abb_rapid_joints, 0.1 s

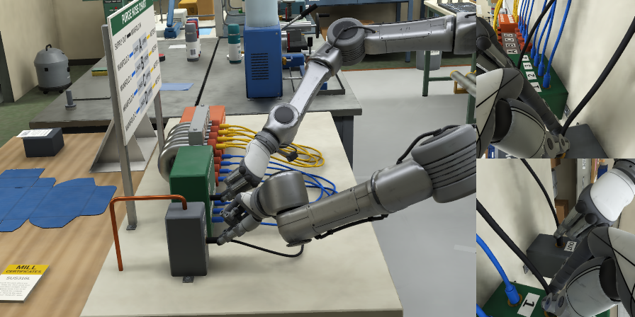R joints 85 32 -110 73 -14 -8 56, 794 32 111, 78 -1 -63, -2 100 -5, 0, tips 17 42 135, 18 59 136, 7 49 68, -11 47 60. L joints 68 52 -95 74 -18 7 42, 794 176 76, 74 3 -67, 0 100 5, 0, tips 17 -42 134, 18 -59 137, 7 -49 68, -11 -47 60. Torso joints 765. Base. Camera 679 1325 724, 6 -93 -37, -100 -4 -5
T_ROB_R: MoveAbsJ [84.7,32.3,-110.1,73.0,-14.3,-8.4,55.7], vmax, fine, tool0;
T_ROB_R: g_MoveTo 0.0;
T_ROB_R: Set_thumb [17.0,41.7,134.6];
T_ROB_R: Set_index [18.5,58.6,136.4];
T_ROB_R: Set_middle [7.1,48.7,67.6];
T_ROB_R: Set_ring [-11.2,47.1,60.0];
T_ROB_L: MoveAbsJ [68.5,51.6,-95.3,74.2,-18.5,6.9,42.4], vmax, fine, tool0;
T_ROB_L: g_MoveTo 0.0;
T_ROB_L: Set_thumb [17.1,-42.0,134.3];
T_ROB_L: Set_index [18.1,-59.2,136.6];
T_ROB_L: Set_middle [7.0,-48.7,67.6];
T_ROB_L: Set_ring [-11.0,-46.5,60.1];
Set_torso [764.7];
Set_base [0.0,0.0,0.0];

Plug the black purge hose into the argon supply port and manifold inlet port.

T_ROB_R: MoveAbsJ [84.2,32.1,-109.6,72.2,-14.5,-8.5,55.3], vmax, fine, tool0;
T_ROB_R: Set_thumb [22.3,82.3,113.5];
T_ROB_R: Set_index [26.0,17.9,112.4];
T_ROB_R: Set_middle [7.1,48.7,67.5];
T_ROB_R: Set_ring [-11.2,47.2,60.0];
T_ROB_L: MoveAbsJ [68.0,51.2,-94.6,73.4,-18.4,6.7,41.9], vmax, fine, tool0;
T_ROB_L: Set_thumb [21.9,-80.9,113.7];
T_ROB_L: Set_index [25.9,-17.3,112.5];
T_ROB_L: Set_ring [-10.9,-46.2,59.9];
Set_base [0.1,0.0,0.0];
